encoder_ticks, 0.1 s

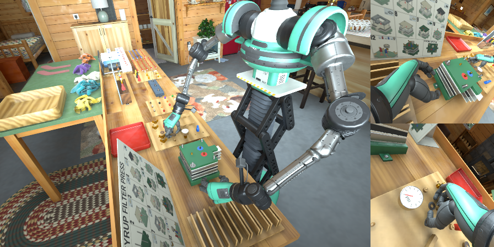R joints 34 49 -76 90 20 -31 50, 439 -188 -5, 1 0 -100, 94 34 1, 20, tips 17 23 106, 17 71 107, 6 44 74, -10 40 66, -22 39 59. L joints 37 51 -64 59 141 -53 -30, 448 246 87, -35 -76 -56, -94 30 17, 45, tips 15 -17 124, 24 -77 125, 7 -77 125, -10 -40 66, -21 -40 59. Torso joints 438. Base. Camera 735 661 719, -33 -74 -58, -90 44 -5
2435,2607,1180,3072,2274,1693,2613,20,17,23,106,17,71,107,6,44,74,-10,40,66,-22,39,59,2467,2633,1315,2724,3651,1442,1705,45,15,-17,124,24,-77,125,7,-77,125,-10,-40,66,-21,-40,59,438,0,0,2048

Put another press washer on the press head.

2434,2606,1178,3068,2275,1695,2612,15,17,27,106,17,68,108,6,44,74,-10,39,65,-21,39,59,2467,2633,1314,2723,3651,1441,1705,45,15,-17,124,24,-77,125,7,-76,125,-10,-40,66,-22,-40,59,438,0,0,2048
